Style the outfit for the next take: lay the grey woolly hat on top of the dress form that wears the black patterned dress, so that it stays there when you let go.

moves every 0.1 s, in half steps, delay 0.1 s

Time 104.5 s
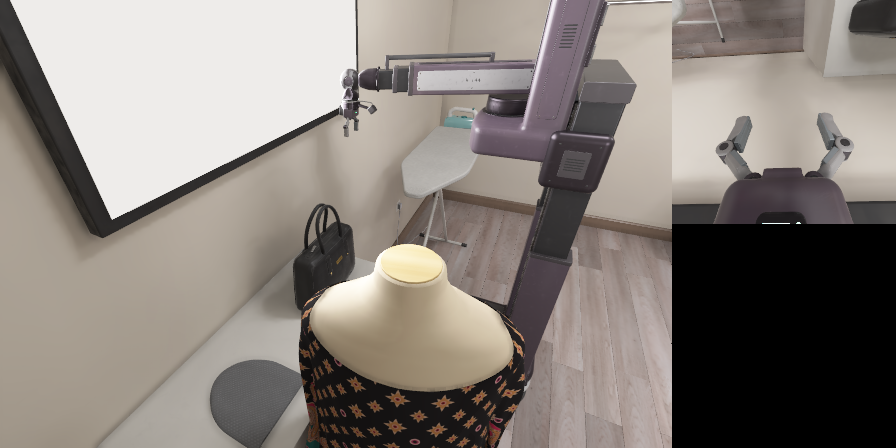C532 R510602578500600500451500413070e534553572

hold
R495500487500502500500
R488500469499504501500
R478500448497508503500
R470500430497512506500
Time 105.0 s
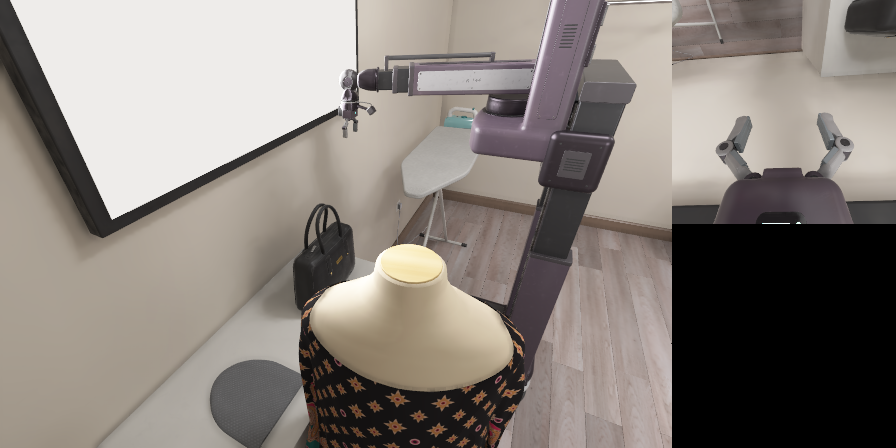C532 R507602572499600499448499414070e532553567

R466500414494514506500
R464500405494514506500
R462498400494516506500
R461498399492516506497
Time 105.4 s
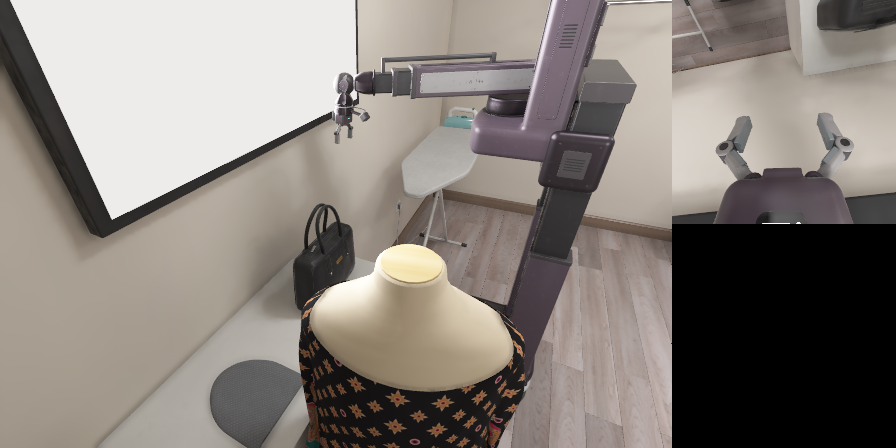C532 R499602549494600496438493422070e527553552

R461498399492516506500
R462498400490518504500
R462498400490518504500
R462498400490518504500
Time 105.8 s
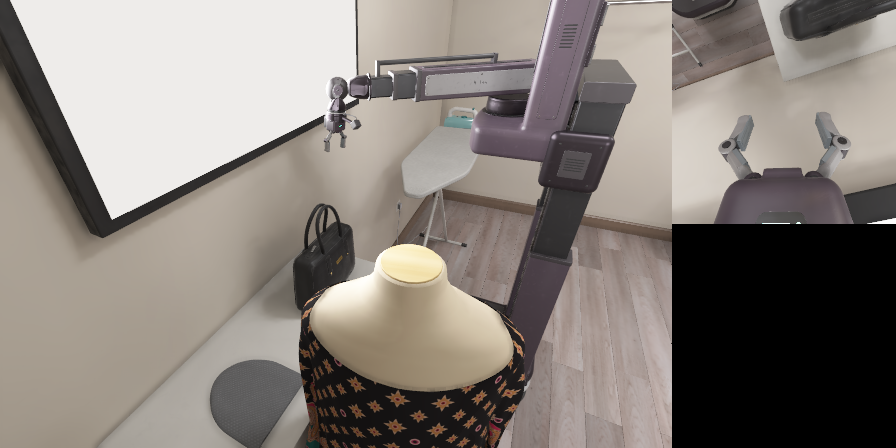C532 R492601530490599491430487430067e521553536

R465498400489518503500
R465496400489518503500
R464496399489518503500
R464496399487520502497
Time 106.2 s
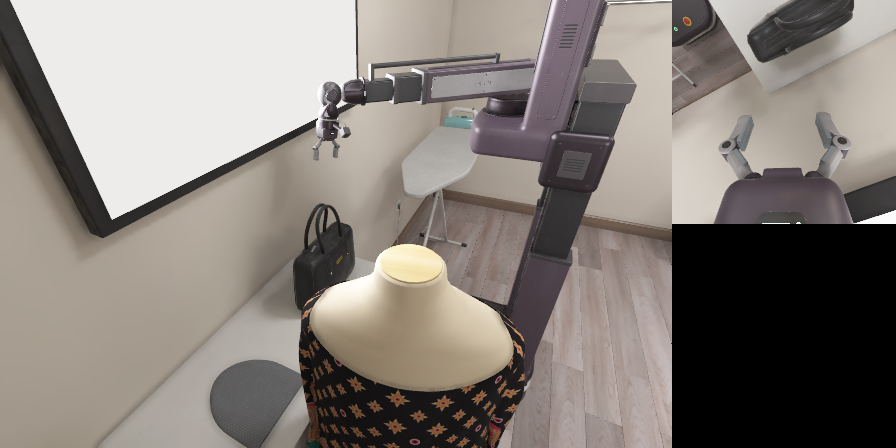C532 R483601505486598485421480443067e515553520

R465496400487520502500
R465496400487520502500
R467496399486520500500
R465494400486520500500
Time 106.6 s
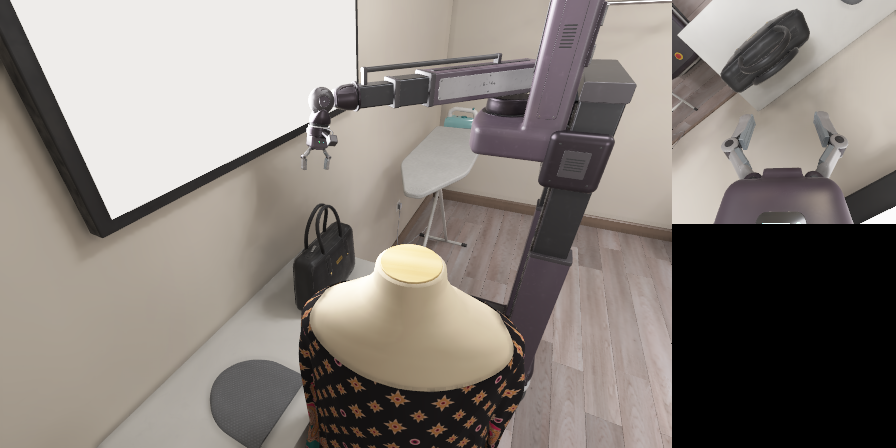C532 R477600486483596479414476456064e509553504

R465494400487520499500
R467494399486522497500
R467494399484522499500
R467494399484522499500
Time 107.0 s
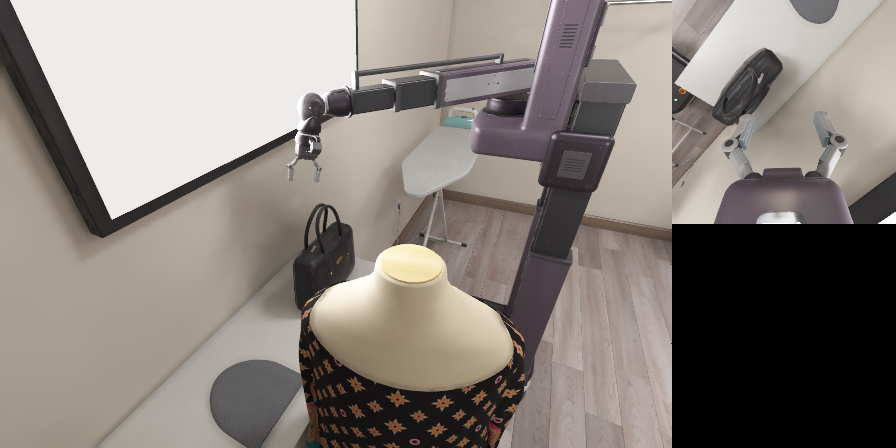C532 R470599464481594473408473473064e503553487

R468494400483522498500
R467492399483522498500
R467492399484522496500
R467492399483522495500
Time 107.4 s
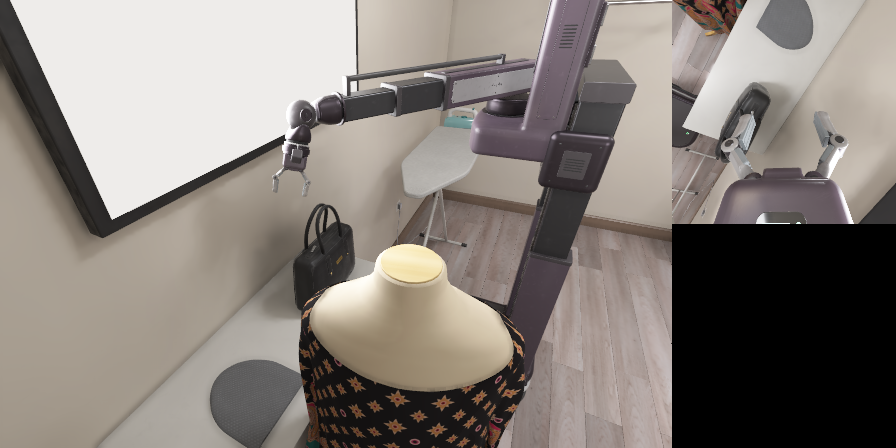C532 R463597443478591466404473491064e496553470

R470492399483522495500
R468490400483522495500
R468488400481522493500
R468488400481524493500
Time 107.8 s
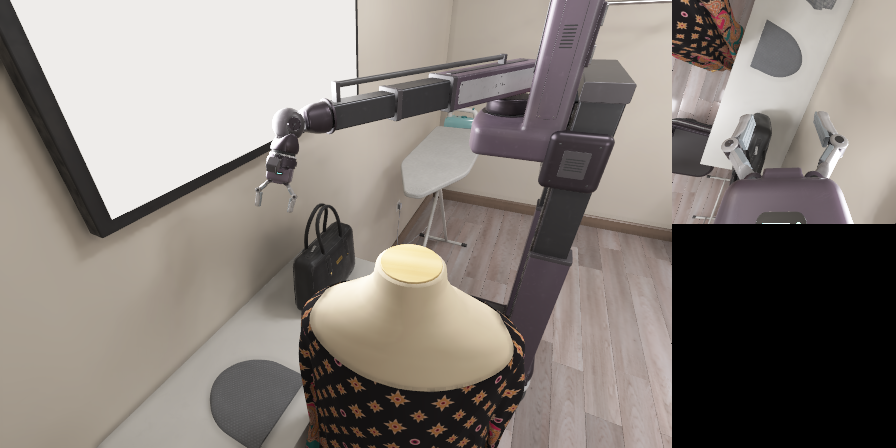C532 R456596421475587458403478511064e490553453

R468490397481524493500
R467490399481522491500
R468488400481522491500
R467488402480524492500
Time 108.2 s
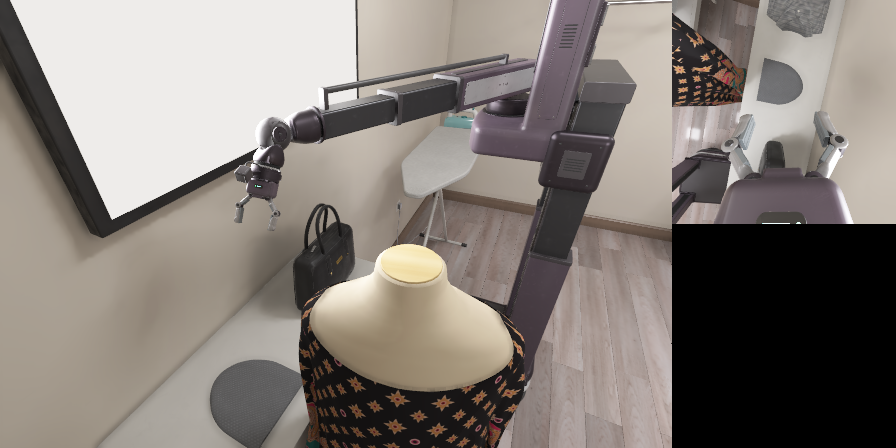C532 R449593399473583451406487530064e484553436

R471486406480522492500
R473488416483520492500
R477490434487514493500
R483492451489510495500
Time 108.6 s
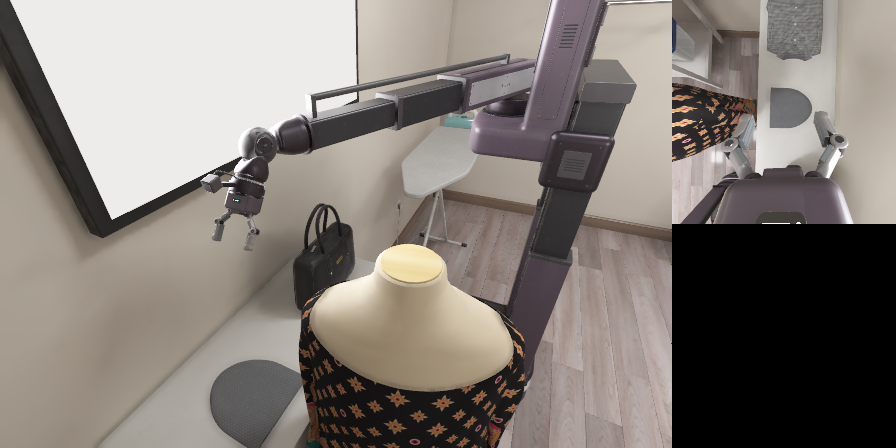C532 R443591379470578445411498545064e479553421

R491494472493506496500
hold
hold
hold
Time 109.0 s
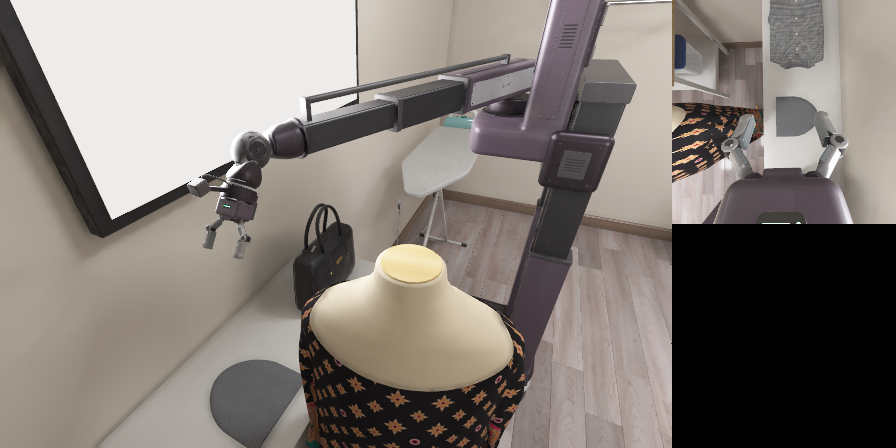C532 R443591377470577444412500547064e478553418

hold
hold
R500504500
R500510500e501510499
R499516499e500518500
